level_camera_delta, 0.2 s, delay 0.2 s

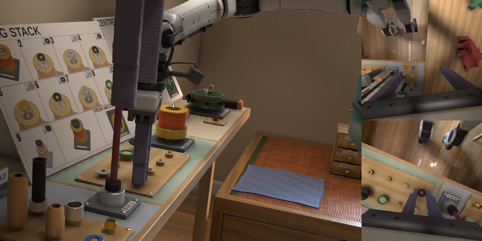R -40 353 908, 0 100 0, -5 0 -100, 29. L -38 115 577, 0 100 0, -11 0 -99, 128. Base. Camera 380, 3 26 97, 99 -10 0

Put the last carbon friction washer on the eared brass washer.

R501468507500500500497 B500500500
